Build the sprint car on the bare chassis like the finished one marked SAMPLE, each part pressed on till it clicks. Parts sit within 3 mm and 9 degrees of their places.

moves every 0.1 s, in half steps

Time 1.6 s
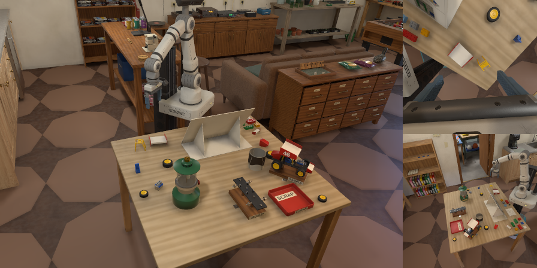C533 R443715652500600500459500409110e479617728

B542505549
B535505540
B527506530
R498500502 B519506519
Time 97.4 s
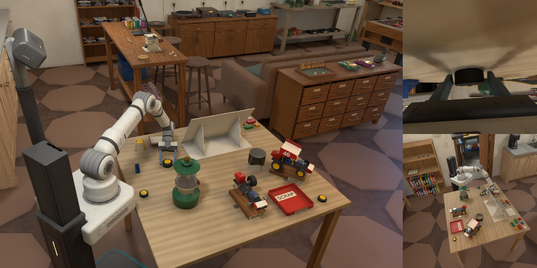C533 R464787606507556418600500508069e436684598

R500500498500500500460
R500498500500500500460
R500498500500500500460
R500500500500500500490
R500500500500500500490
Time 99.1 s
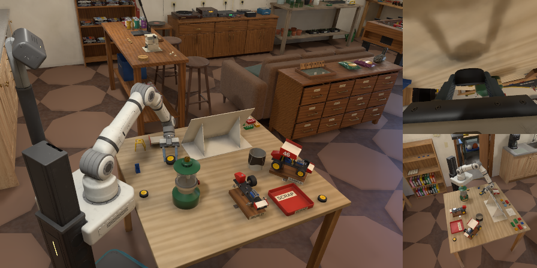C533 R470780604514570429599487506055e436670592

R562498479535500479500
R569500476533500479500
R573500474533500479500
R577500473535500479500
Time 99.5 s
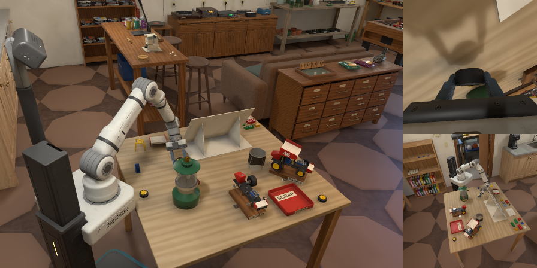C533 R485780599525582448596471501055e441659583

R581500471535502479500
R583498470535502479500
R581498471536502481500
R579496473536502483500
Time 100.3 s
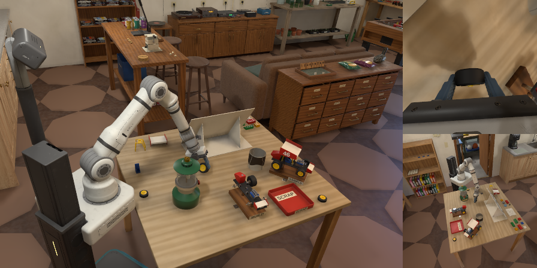C533 R519779588544590492587456477055e454648561

R590482481539504492500
R587478476540504496500
R579476471540504500500
R566472467539504505500
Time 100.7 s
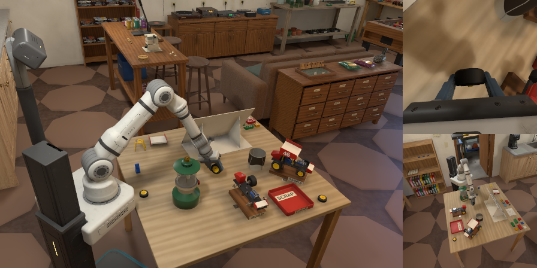C533 R536775583545588516585463463055e462647549

R551470463538504509500
R536468457538504513500
R523468450536504515500
R512468444535506517500
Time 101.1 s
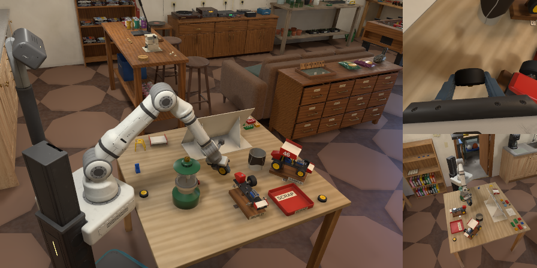C533 R542769575539585535586480454055e467645535

R506470439535510519500
R499476432531514520500
R496482426527518520500
R495492424521524521500
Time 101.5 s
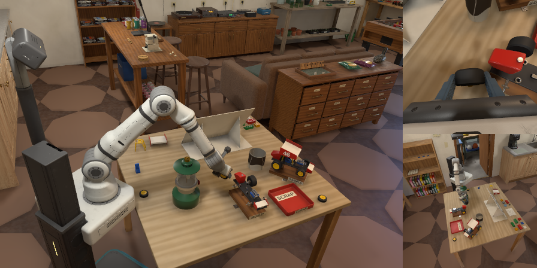C533 R542764561532580551582503443055e469642522

R495504424517530520500
R498516430511534519500
R499520437506536517500
R503524449504536514500
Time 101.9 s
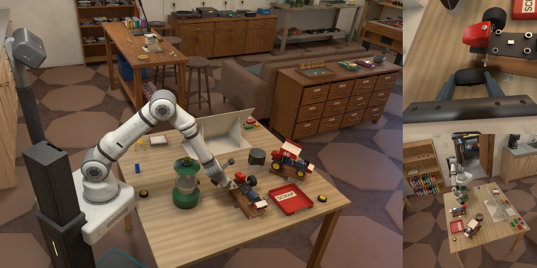C533 R541767546533580550563521425055e470643514

R507526461503538510500
R508524473503536506500
R510518484501530504500
R512510498500520502500
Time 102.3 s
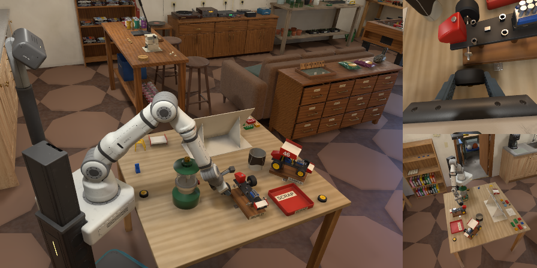C533 R543772541541581543543524413055e471644513

R517504506
R513502504500504500500
R504500501
hold
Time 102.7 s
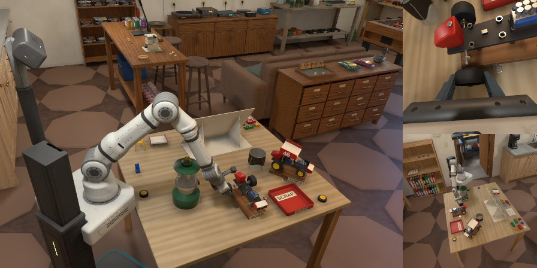C533 R545772541542581542541524412055e472645514

hold
R507498505500498500500
R514498510500498502500
R516498512
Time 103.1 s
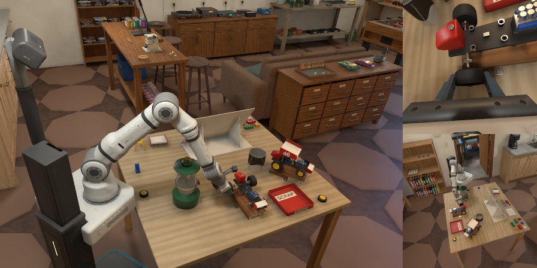C533 R547772543541581542541525412055e472646515

R516500510
R515500508
R515500506
R513500506
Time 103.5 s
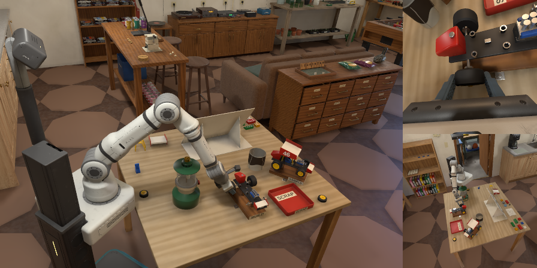C533 R550772544541581542541525412055e474647516

R511500505
R506500503
hold
hold
R511502507502500498500
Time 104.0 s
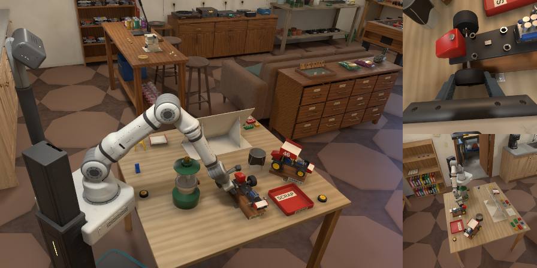C533 R550772545541581542541525412055e474647516

R518504510503502495500
R524506513503502494500
R529508516503502494500
R529510516
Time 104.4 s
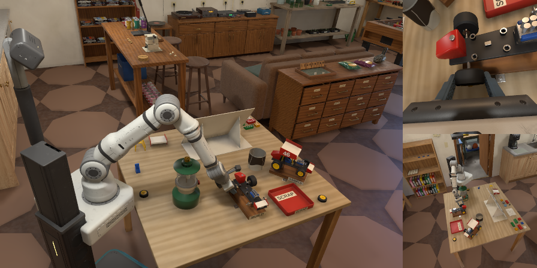C533 R551772545542580543541525412055e475648516

R526510515
R518506510500500498500
R507504505500500500500
R502502502498500502500
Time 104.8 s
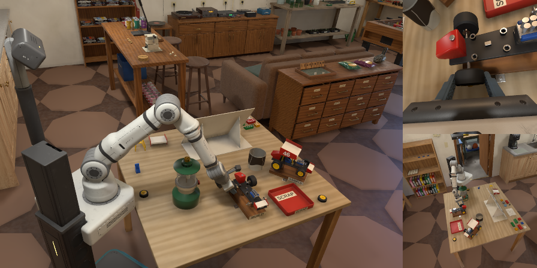C533 R551772545542580543541525412055e474648516

R498500498
R498500498498498502500
hold
hold
R500500500500500502512
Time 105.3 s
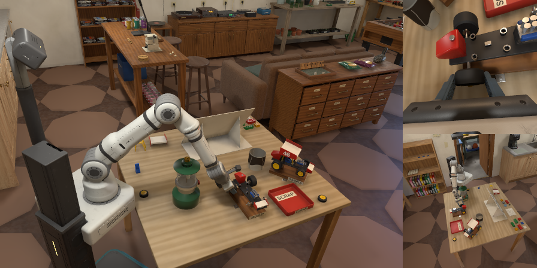C533 R551772545542580543541525412055e474647516

R500500500500500500500
hold
hold
R500500500
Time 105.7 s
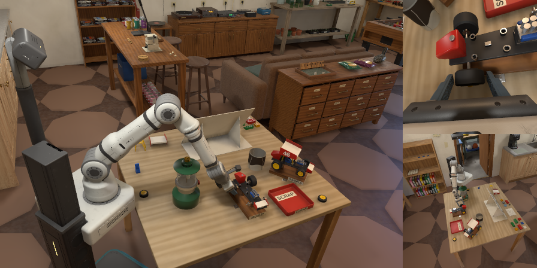C533 R551772545542580543541525412067e474647516

hold
hold
hold
R493490495
R488478489
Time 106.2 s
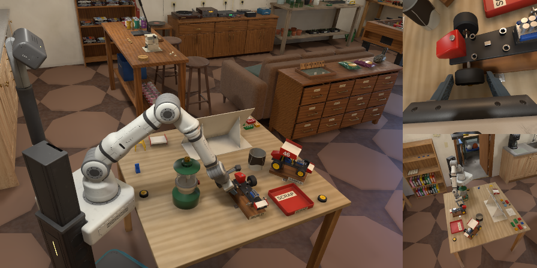C533 R550771544542580543541525412067e474647516

R485464480497498496500
R487456478493494493500
R500454486486488484500
R517454504479484479500
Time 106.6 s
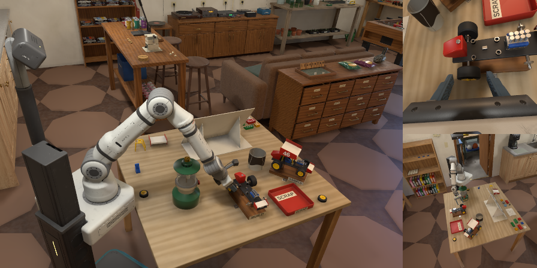C533 R549762541546580540548515414067e468641514

R528458530474480475500
R534460554474480475500
R529468577472480476500
R519476596471480480469
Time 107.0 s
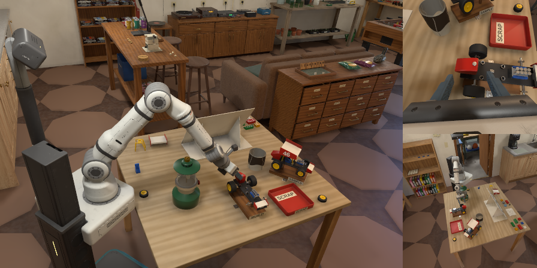C533 R555755553554578531560490421067e464638521

R499490609470478486500
R481502610468478490500
R458514605467478495500
R441520597469478496500
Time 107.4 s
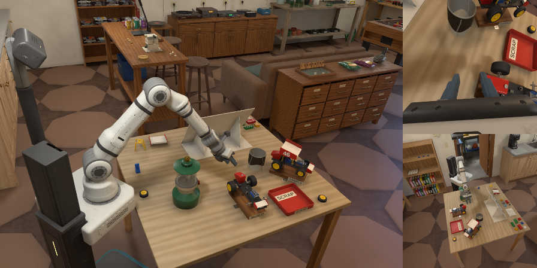C533 R550756575555581522570469436037e461639535

R423522583470480500500
R411522569470480502500
R396522553473478506500
R386522538475478508500
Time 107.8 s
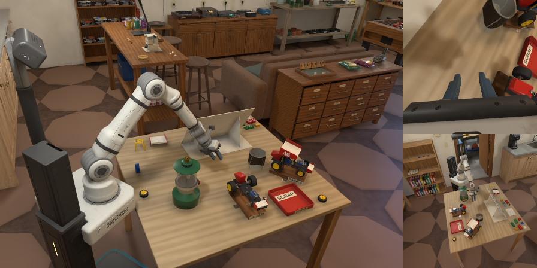C533 R531760589550585513580460455036e454638547

R382520523475478512500
R379520513476478513500
R378518507476480513500
R375518503478480513500
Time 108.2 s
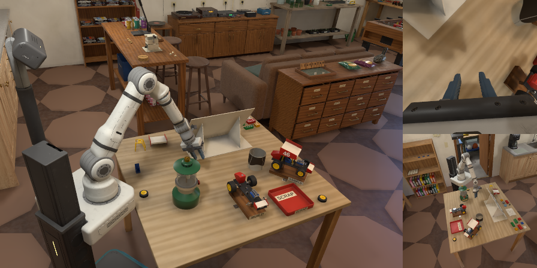C533 R506764591542591504588460474036e444635552

R375516503478478515500
R377516501476478515500
R377514499476478517500
R377512499478478517500
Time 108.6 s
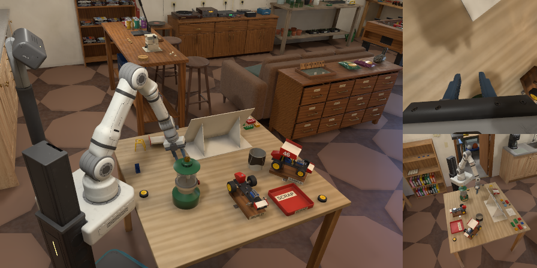C533 R481767592532595495595468495036e434632556

R376512497478478517500
R376512497478478517500
R376512497476476517500
R376510495478476517500
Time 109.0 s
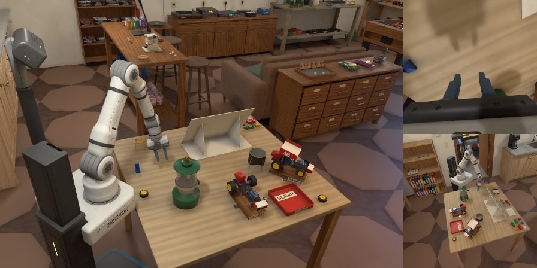C533 R456769591523596484597479515036e424631560

R376512493478478519500
R380512493478478519500
R390512495480480517500
R402512495482482515500
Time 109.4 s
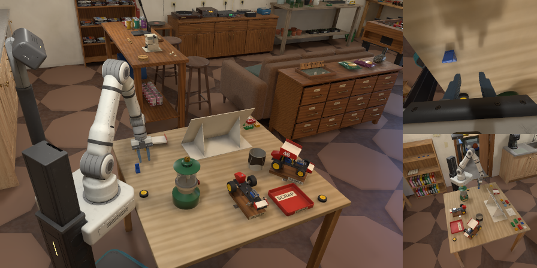C533 R432771590516595473595494532036e414632565

R429510496488488512500
R455508498493492507500
R480504501497496505500
hold
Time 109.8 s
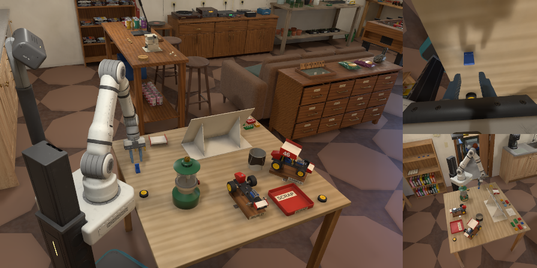C533 R424773590513594468593500537036e409633569

hold
hold
hold
hold
R500510500
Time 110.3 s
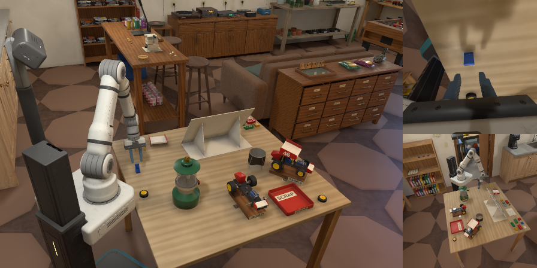C533 R424773590513594468593500537036e409633569

R500522498
R502542498
R502556498
R502556500
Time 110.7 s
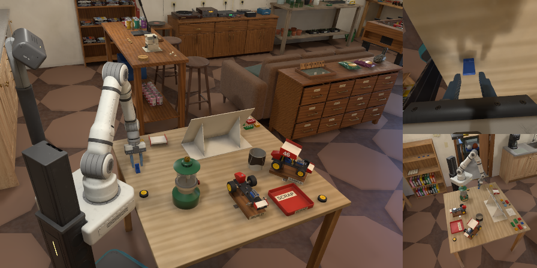C533 R424782589512594468593500537036e410638575

R500546500
R500532500
R500522498
R500510500
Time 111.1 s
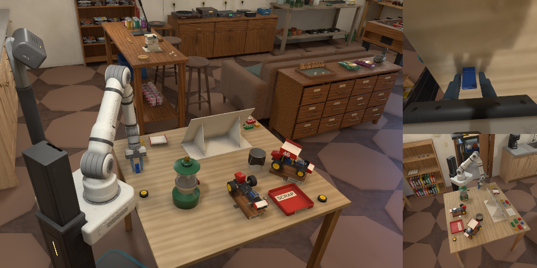C533 R424788589513594468593500537036e412644580

hold
hold
R500500500500498500464
hold
R500500500500500500500
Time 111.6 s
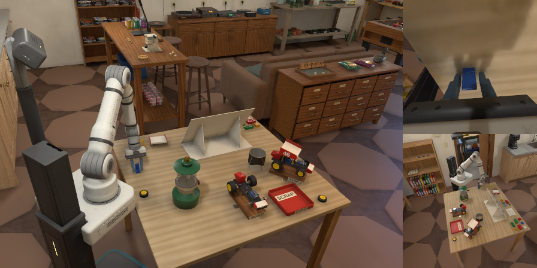C533 R424788590513594469593500538032e411644581

hold
hold
hold
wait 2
R500488498
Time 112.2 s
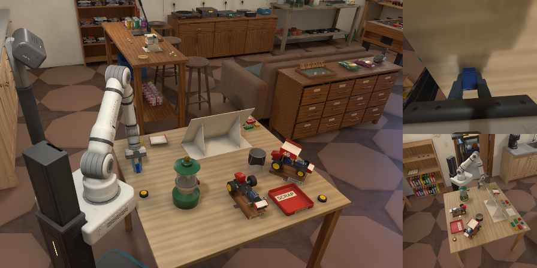C533 R424788590513594469593500537023e412644581

R504474497
R522456495498500500500
R546448494496500503500
R577452487494500503500
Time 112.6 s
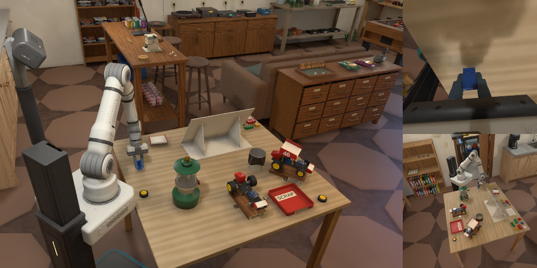C533 R428781589512594468593501538023e414639575

R600462482494500503500
R612470478494500501500
R614472478496500501500
R614474476496500501500
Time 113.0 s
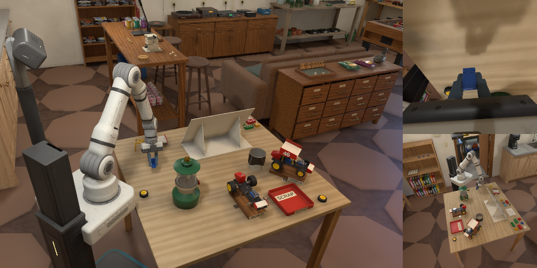C533 R450774584510593464593505537023e426636567

R614472476
R614474474496500499500
R612474474
R611474472
